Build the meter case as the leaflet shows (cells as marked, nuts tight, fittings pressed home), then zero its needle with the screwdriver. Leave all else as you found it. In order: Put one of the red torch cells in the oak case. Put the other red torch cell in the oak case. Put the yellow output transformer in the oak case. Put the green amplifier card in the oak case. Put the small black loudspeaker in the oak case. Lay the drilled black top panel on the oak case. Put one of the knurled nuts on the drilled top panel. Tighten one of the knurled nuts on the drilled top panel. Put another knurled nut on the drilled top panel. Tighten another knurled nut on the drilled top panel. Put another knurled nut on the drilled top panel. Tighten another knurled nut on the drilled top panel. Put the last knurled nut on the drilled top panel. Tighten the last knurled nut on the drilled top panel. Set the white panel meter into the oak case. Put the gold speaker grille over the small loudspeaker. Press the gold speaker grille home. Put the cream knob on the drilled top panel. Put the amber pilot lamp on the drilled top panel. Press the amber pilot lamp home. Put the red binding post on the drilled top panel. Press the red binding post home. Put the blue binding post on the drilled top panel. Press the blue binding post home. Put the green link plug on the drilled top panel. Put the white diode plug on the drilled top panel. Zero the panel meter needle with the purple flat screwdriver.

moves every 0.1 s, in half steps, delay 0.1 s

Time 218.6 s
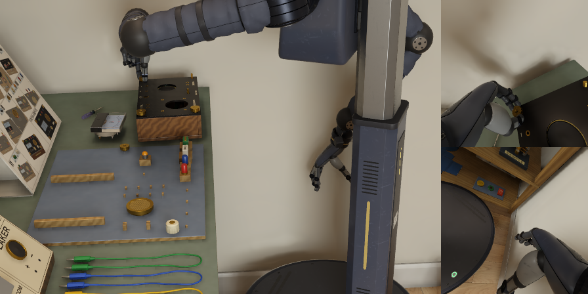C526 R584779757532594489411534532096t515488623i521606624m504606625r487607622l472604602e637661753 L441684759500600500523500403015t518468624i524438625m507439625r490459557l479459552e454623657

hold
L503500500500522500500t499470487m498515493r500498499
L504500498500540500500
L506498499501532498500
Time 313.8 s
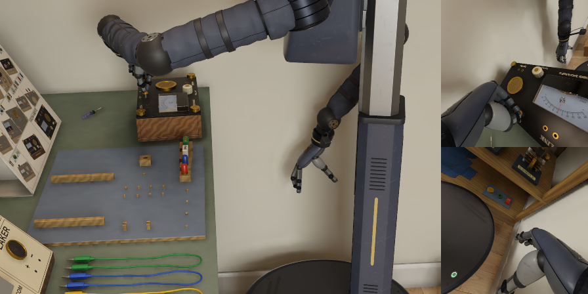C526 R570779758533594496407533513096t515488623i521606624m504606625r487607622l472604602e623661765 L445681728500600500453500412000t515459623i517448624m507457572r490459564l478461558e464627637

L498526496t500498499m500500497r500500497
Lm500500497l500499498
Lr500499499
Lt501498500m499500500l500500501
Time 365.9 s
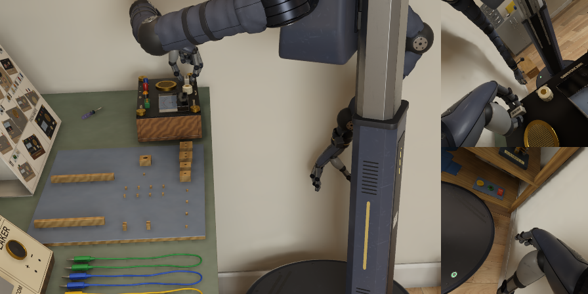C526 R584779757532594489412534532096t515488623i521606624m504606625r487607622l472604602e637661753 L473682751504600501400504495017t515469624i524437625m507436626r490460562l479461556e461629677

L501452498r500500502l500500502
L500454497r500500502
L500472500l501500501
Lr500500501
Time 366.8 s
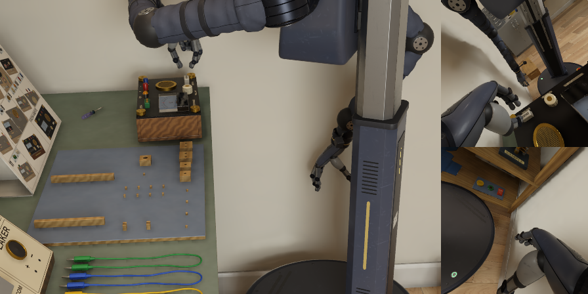C526 R584779757532594489412534532096t515488623i521606624m504606625r487607622l472604602e638661753 L473673751504600501400504495018t515469624i524437625m507436626r490460566l479461559e459624676

Lt499532501i495468501m499519468
Lt501536498i493466497m500516458
Lt501528496i494477495m501506465
Lt501515497i496489497m501500481
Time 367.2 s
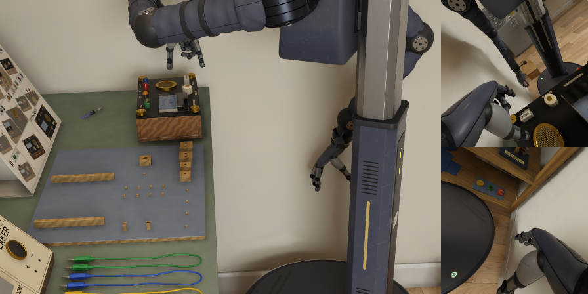C526 R584779757532594489412534532096t515488623i521606624m504606625r487607622l472604602e638661753 L473673751504600501400504495059t515503625i518401626m506457587r490460566l479461559e459624676

Li498497499m500500493
Lm500500498
L498500499500498500500t500496501i499505501
L484500498500484500500t500488501i500511501
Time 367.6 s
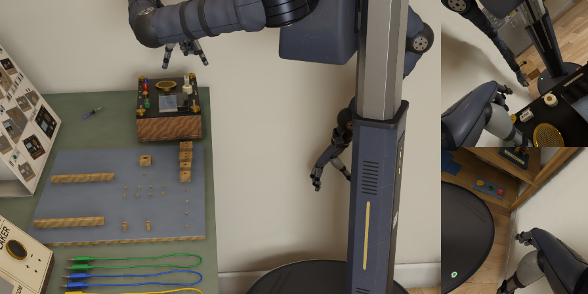C526 R584779757532594489412534532096t515488623i521606624m504606625r487607622l472604602e638661753 L473673751504600501400504495070t515512623i515396624m506457575r490460566l479461559e459624676

L469500494500468500500t500487501i500513501
L461500492500462500500t500488499i500512495
L461502492500462500500t500490494i500512488
L462502493500462500500t500488487i501512483
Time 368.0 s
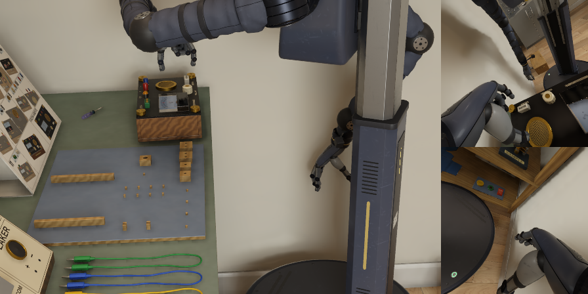C526 R584779757532594489412534532096t515488623i521606624m504606625r487607622l472604602e638661753 L466673749503600502405504470045t516496623i515415621m506457575r490460566l479461559e457625669

L464500495500460500500t500489484i501510487
L464500495500460500500t501490487i501510493e490496461
L462502493502462501500t501488493i501510498
L462502493502462501500t501490498i501510500
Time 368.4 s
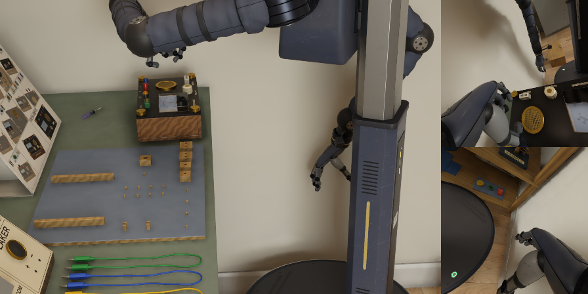C526 R584779757532594489412534532096t515488623i521606624m504606625r487607622l472604602e637661753 L457673748502600503418503443024t517482607i517428608m506457575r490460566l479461559e455625661

L463502492500462500500t501490499i501505500
L463500492500462500500t500496500i499500500
L462502493500462500500t500501499i501504498m500500498r500500499l500500499
L464502495500462500500t500503500i500502500m500500499r500500501l500500501
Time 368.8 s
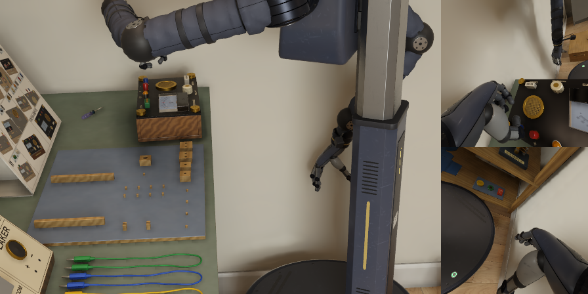C526 R584779757532594489412534532096t515488623i521606624m504606625r487607622l472604602e637661753 L449673747502600503437503422014t517473606i517433607m506457574r490460566l479461559e454625654

L462500493502462501500t500499500
L462500493502462501500m500500501r500500501l500500501e495490471
L462500493500460500500i500501500
L464500495500460500500t500494498i501507497m500500499r500500498l500500498
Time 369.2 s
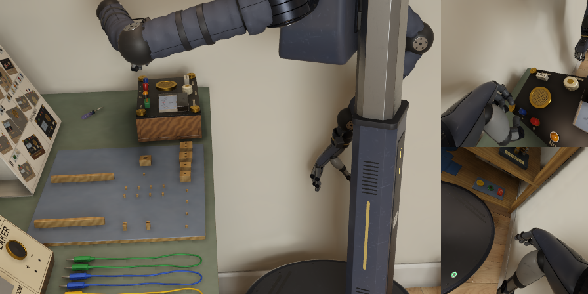C526 R584779757532594489412534532096t515488623i521606624m504606625r487607622l472604602e637661753 L442674745501600504459503409012t517473606i517434608m506457574r490460566l479461560e454624649

L464502495500462500500t500498500i500501500m500499500r500500499l500500499
L462502493500462500500t501496499i501503499m500500499r500500499
L464502495500462500500t500501501i499497502m500500501r500500501l500500501
L462502493500462500500m500500501
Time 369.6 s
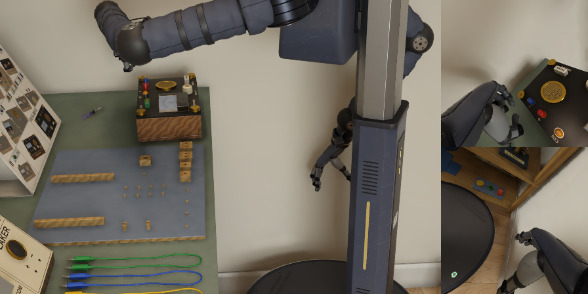C526 R584779757532594489412534532096t515488623i521606624m504606625r487607622l472604602e637661753 L433674744500600503491503400007t518469606i518438607m506457573r490460565l478461559e453623644

L462500493499462502500t500502501
L464500495497462500500i500499500
L464500495498462499500e497486498
L462502493500460500500e497486498
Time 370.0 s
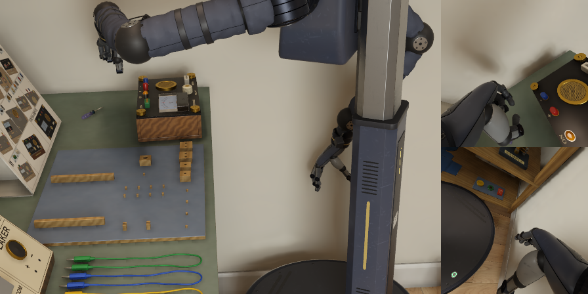C526 R584779757532594489412534532096t515488623i521606624m504606625r487607622l472604602e637661753 L425674743500600502519502402010t517471607i518435608m506457574r490460566l478461560e453621642

L462502493500460500500
L462500493500462500500
L464502495498462499500
L465504496497462500500
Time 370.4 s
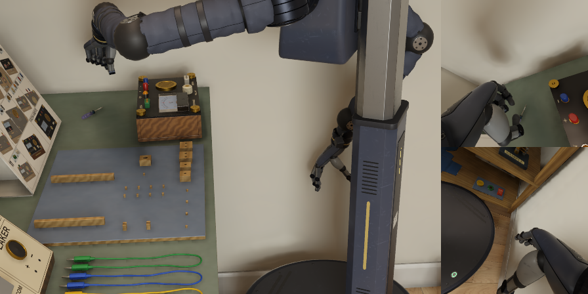C526 R584779757532594489412534532096t515488623i521606624m504606625r487607622l472604602e637661753 L417675741500600502547502412010t517471607i518435608m506457574r490460566l478461560e452619643

L468506495497462500500
L470506497500460500500
L471510495500460500500
L474512495498462499500
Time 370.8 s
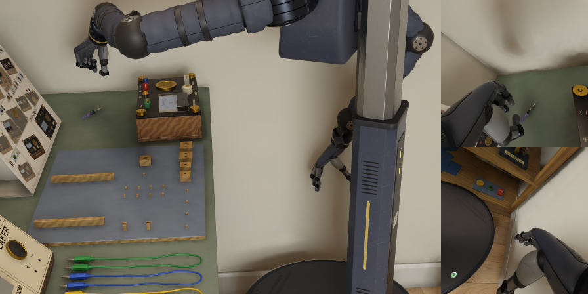C526 R584779757532594489412534532096t515488623i521606624m504606625r487607622l472604602e637661752 L410676740500600501570501429010t517471607i518435608m506457574r490460566l478461560e452620646

L475516496498462499500e500500523
L471524495499466502500
L468536495499472502500
L472560496500484500500
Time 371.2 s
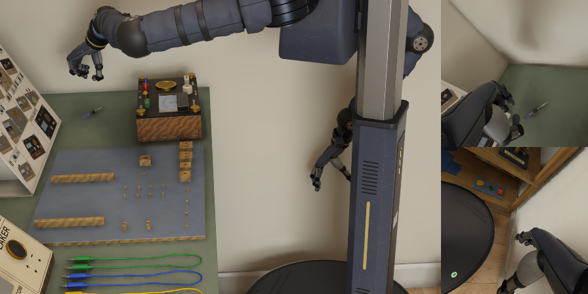C526 R584779757532594489412533532096t515488623i521606624m504606625r487607622l472604602e638661753 L404682739500600500586500449010t517471607i518435608m506457574r490460566l478461560e453622651

L477578497
L488572496
L498552499
L500526500
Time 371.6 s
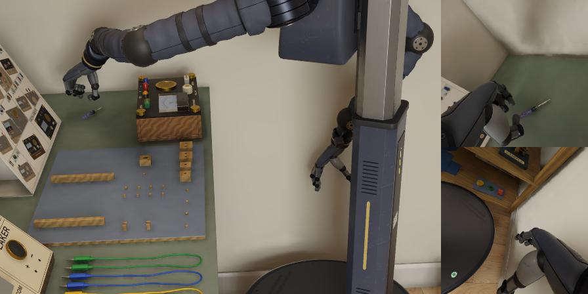C526 R584779757532594489412534532096t515488623i521606624m504606625r487607622l472604602e638661753 L401695739501600500587500451010t517471607i518435608m506457574r490460566l478461560e455628654

hold
hold
hold
L500520503
L501538506
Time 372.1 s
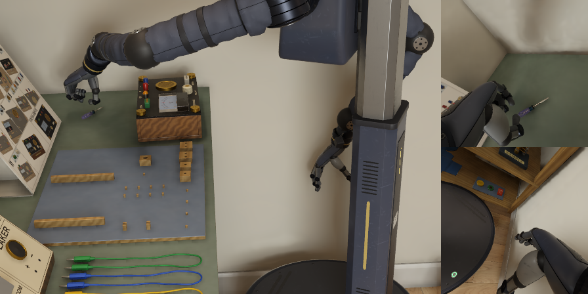C526 R584779757532594489412534532096t515488623i521606624m504606625r487607622l472604602e638661753 L401697739500600500587500450010t517471607i518435608m506457574r490460566l478461560e456629655

L502542507e507510521
L499534504499500502500e508508516
L500528503
L500526500
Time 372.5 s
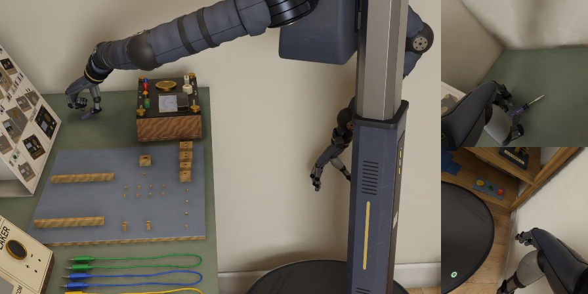C526 R584779757532594489412534532096t515488623i521606624m504606625r487607622l472604602e637661753 L401705740500600500587500450010t517471607i518435608m506457574r490460566l478461560e457632659

L500514500
hold
hold
hold
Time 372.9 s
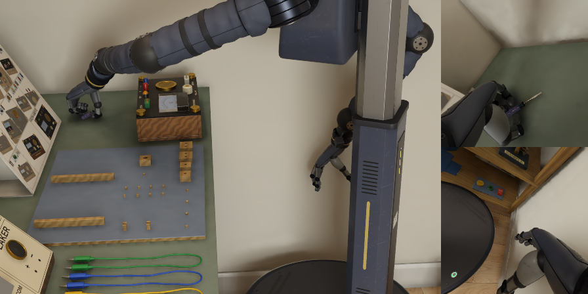C526 R584779757532594489412533532096t515488623i521606624m504606625r487607622l472604602e637661753 L401708740500600500587500451010t517471607i518435607m506457574r490460566l478461560e458634660

L500502500
hold
L502502501
hold
Li499499501
hold
Lt500496500i500504501
Lt500495500
Li501505500
Li501505500
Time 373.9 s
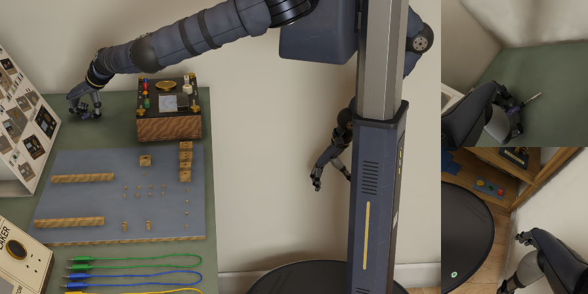C526 R584779757532594489412533532096t515488623i521606624m504606625r487607622l472604602e637661753 L401708740500600500587500450005t517467607i518438608m506457574r490460566l478461560e458634660

Lt500499500i501505500
Lt500499500i500505500
Lt500502500i499500500
Lt500499499i500501499m500500499r500500499l501500499
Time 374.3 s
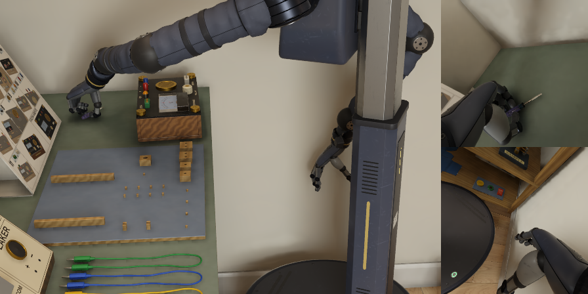C526 R584779757532594489412533532096t515488623i521606624m504606625r487607622l472604602e637661753 L401708740500600500587500450002t517466607i518442608m506457574r490460566l478461560e458634660

Lt501498498i501502498m500500497r500500497l501500497
L500498500
L500490500t500497498i500504499m500500497r500500497
L498482499t500497499m500500497r500500497l500500498
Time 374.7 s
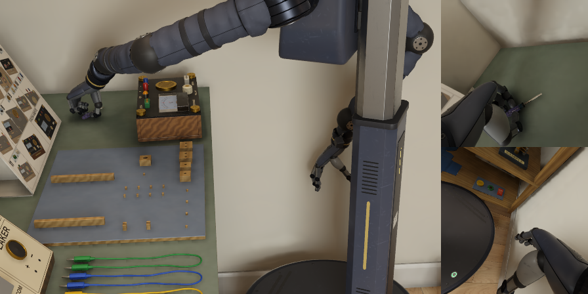C526 R584779757532594489412534532096t515488623i521606624m504606625r487607622l472604602e637661753 L401707740500600500587500450001t518466605i519443607m506457571r490460563l479461557e458634660

L498480499m500500497l500500498
L500480500t500497499m500500497r500500497l500500498
L502478501t500496499m500500497r500500497l501499498
L500468500i501503499m500500497l501499498
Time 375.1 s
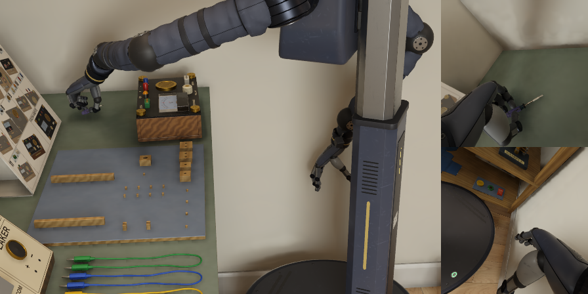C526 R584779757532594489412534532096t515488623i521606624m504606625r487607622l472604602e637661753 L401704740500600500587500450000t518465606i519444607m506456568r490460560l479461555e457632659

L500456500i501504499r500499498l500499498
L498446499m500499498
L500442500
L500438500i500504498r500499499l500499499e487466490
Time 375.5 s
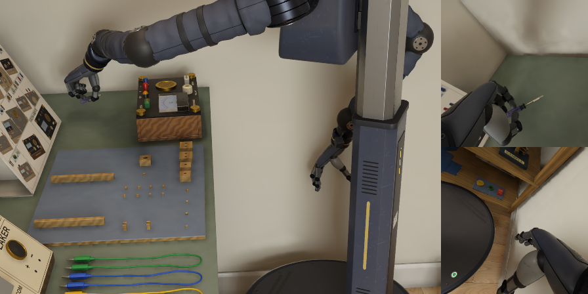C526 R584779757532594489412534532096t515488623i521606624m504606625r487607622l472604602e637661753 L401694740499600500587500450000t518465606i519444608m506456565r490459558l479459553e456629656

L502438501e489464489
L500438500e489468491
L498442499e491474495
L500450500e494476495
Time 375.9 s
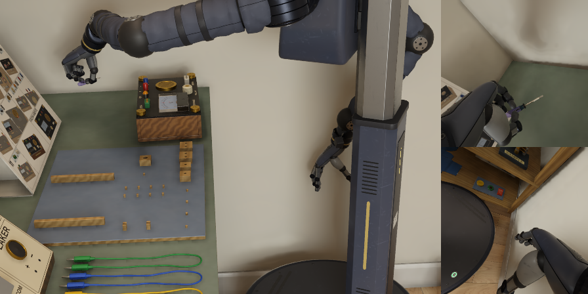C526 R584779757532594489412534532096t515488623i521606624m504606625r487607622l472604602e637661753 L401681740499600500587500451000t518465606i519444608m506455565r490458557l478458552e453622654

L500462500
L500480500
hold
hold
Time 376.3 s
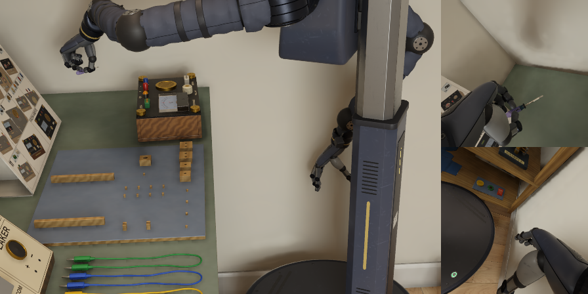C526 R584779757532594489412534532096t515488623i521606624m504606625r487607622l472604602e637661753 L401674740500600500587500450000t518465606i519444608m506455565r490458557l478458552e452618653

B499500499
B492500496
B478500490
L504496498500500500500 B463501483
L511490496 B451501477
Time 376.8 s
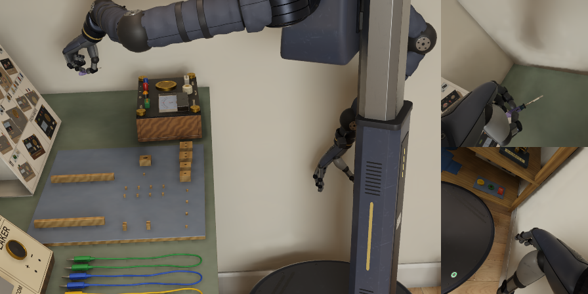C526 R588779755532594488412534533096t515488623i521606624m504606625r487607622l472604602e642661750 L404675741500600499586499449000t518465606i519444608m506455565r490458557l478458552e455618653

L511490499 B445501475
B444501475
B449501476
B459501481
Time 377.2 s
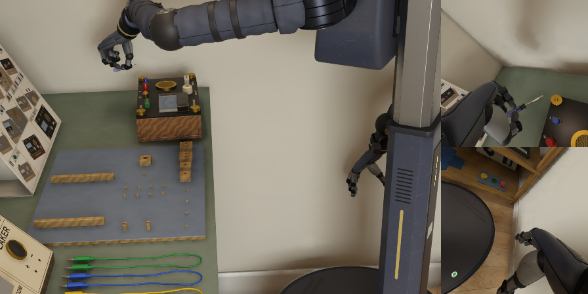C526 R614779744530594486415533540096t515488623i521606624m504606625r487607622l472604602e666661735 L430673742500600500582500443000t518465606i519444608m506455565r490458557l478458552e473618651

L496504499 B473500488
B488500495
hold
hold
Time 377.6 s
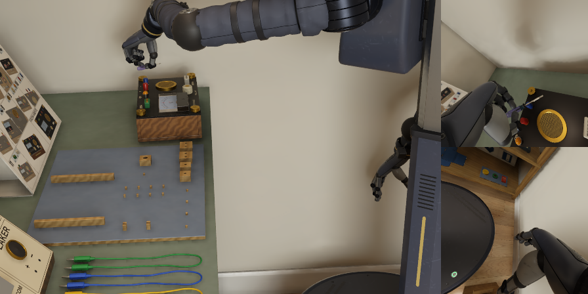C526 R627779736529594485416533543096t515488623i521606624m504606625r487607622l472604602e679661725 L444673742499600500580500440000t518465606i519444608m506455565r490458557l478458552e483618650

hold
hold
Lt500497499i501504497r499499500
hold
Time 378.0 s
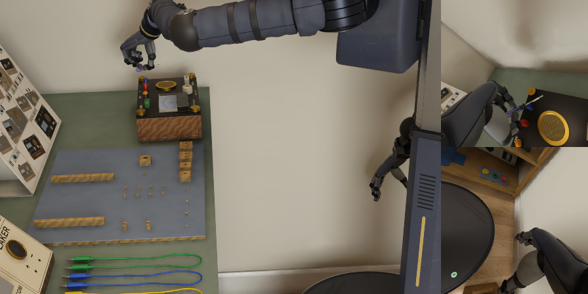C526 R627779737530594485416534543096t515488623i521606624m504606625r487607622l472604602e679661725 L443674743500600500580500440000t518465606i519444608m506455565r490458557l478458552e483618650

hold
Rt500504501i500496501m500496500r500496500l500497502 L506488495504514508500t500496498i501505497
Rt500512501i500488501m500488500r500488500l500491505 L514474488508526516500t501493497i502507496
Rt500511501i500488501m500488500r500488500 L518470484510532520500t501492496i502508495m500500499r500500499
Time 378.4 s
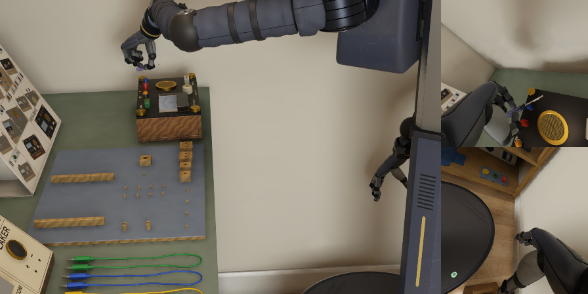C526 R627779737530594485416534543096t515489623i521605625m504606625r488606622l472604602e679661725 L443673743498600501578502437000t518465606i519444608m506455565r490458557l478458552e482618648

Rt500513500i500488500m500488500r500488500l501491504 L517472485508532519500t501491496l500500499
Rt500512500i500489500m500488500r500488500l501490503 L514476485508532519500i500509495r500499499
Rt500512500i500489500m500488500r500488500l501491502 L513476487508532519500m500499499r500499499
Rt500514500i500489500m500488500r500488500l500488501 L514480488508532519500
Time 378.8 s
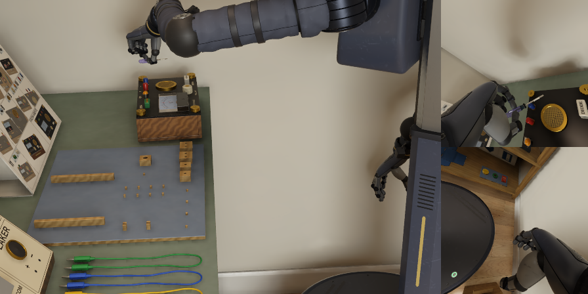C526 R627779737530594485416534543070t515504624i521589626m504590625r488590622l473592608e679661725 L446667740484598509559517421000t518465607i520445608m506455564r490458557l478458551e481617636

Rt500512500i500489500m500488500r500488500l500487500 L514480488510530520500
Rt500510500i500488500m500488500r500488500l500488500 L513482487511530521500
R496498499500498500500t500509500i500488500m500488500r500488500l500488500 L513482487511530521500e502490456
R468488495500490497500t500509500i500492500m500489500r500493500l500495500 L514482485510530520500e502488458
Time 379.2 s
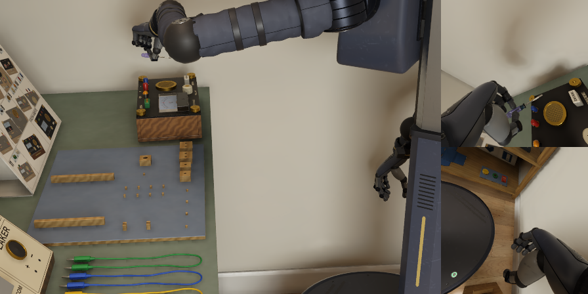C526 R627779737530594485416534543041t515519624i521575626m504575625r488575622l473576609e679661725 L449662738472594521536530412000t518465607i519445608m506455563r490457556l478458551e481617626

R435478492501480496500t500508500i500494500m500495500r500495500l500495500 L514480485510530520500e504490460
R409470487501472496500t500503500i500496500m500496500r500496500l500496500 L514484485510530523500e505492461
R398466484501468493500i500498500m500499500r500497500 L515484484510528523500
R393464485501466493500t500505499i500496499m500497499l500498500 L516484482510528523500
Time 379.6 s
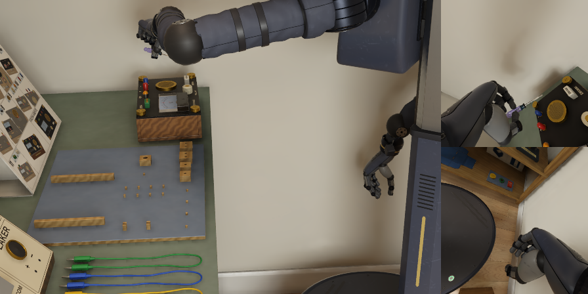C526 R612774735535593491411536529022t515527625i521565626m504565625r488566622l473568609e673666731 L452657735462585536506542409000t518465607i519445608m506455563r490457556l478458551e482614616

R393464485501466493500t500502500i500499500m500499500 L515484484510528523500
R394464483501466493500 L515486484510528523500
R394464483499466494500i500501500m500501500 L517488485512526524500
R393464485499468494500i500501500 L516490482512526524500
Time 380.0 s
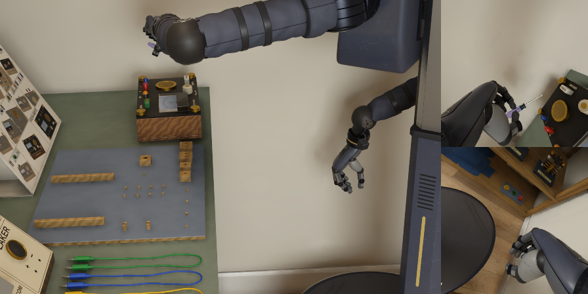C526 R592767732540591500409540510019t515530624i521563625m504564625r488565622l473567609e663672736 L455654732457576549483546413000t518465607i519445608m506455563r490457556l478458551e483612611

R393462485501468493500 L516492482512528524500
R395458484501468493500 L514492483510526526500
R400454485499468494500 L515496484510526526500
R401448487499468494500 L515498484510526526500
